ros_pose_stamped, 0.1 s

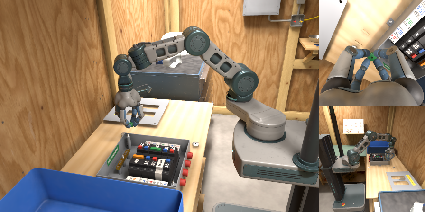R 607 47 119, 0 -1 -100, 11 99 -1, 20, tips 0 -19 157, 20 0 157, 0 20 156, -19 0 157. Base. Camera 202 931 704, 26 -84 -47, -96 -26 -6
pose: {position: {x: 0.6067, y: 0.0471, z: 0.1193}, orientation: {x: 0.056, y: 0.998, z: -0.003, w: 0.001}}
gripper: {position: 0.0200}
thumb: {thumb_x: 0.0000, thumb_y: -0.0195, thumb_z: 0.1565}
index: {index_x: 0.0195, index_y: 0.0000, index_z: 0.1566}
middle: {middle_x: 0.0000, middle_y: 0.0196, middle_z: 0.1562}
ring: {ring_x: -0.0194, ring_y: 0.0000, ring_z: 0.1566}
base: {forward: 0.0000, left: 0.0000, turn_left: 0.000}

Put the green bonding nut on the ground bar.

pose: {position: {x: 0.6030, y: 0.0778, z: 0.1160}, orientation: {x: -0.113, y: 0.994, z: -0.002, w: 0.002}}
gripper: {position: 0.0053}
thumb: {thumb_x: 0.0000, thumb_y: -0.0122, thumb_z: 0.1530}
index: {index_x: 0.0063, index_y: 0.0000, index_z: 0.1498}
middle: {middle_x: 0.0000, middle_y: 0.0067, middle_z: 0.1503}
ring: {ring_x: -0.0054, ring_y: 0.0000, ring_z: 0.1496}
